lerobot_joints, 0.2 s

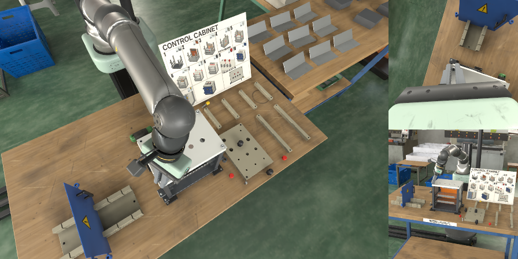R joints 1 63 0 28 -20 80 68, 791 -86 240, 15 -34 -93, -92 -40 0, 9. Torso joints 593. Base. Camera 935 -81 750, -40 26 -88, 52 86 2
{"j1.pos": 0.7, "j2.pos": 63.4, "j3.pos": -0.3, "j4.pos": 28.1, "j5.pos": -19.9, "j6.pos": 79.7, "j7.pos": 67.8, "grip.pos": 9, "t1.pos": 593.0, "forward.pos": 0.0, "left.pos": 0.0, "turn_left.pos": 0.0}

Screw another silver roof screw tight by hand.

{"j1.pos": 0.7, "j2.pos": 63.3, "j3.pos": -0.3, "j4.pos": 28.5, "j5.pos": -19.9, "j6.pos": 79.5, "j7.pos": 67.9, "grip.pos": 22, "t1.pos": 592.9, "forward.pos": 0.0, "left.pos": 0.0, "turn_left.pos": 0.0}
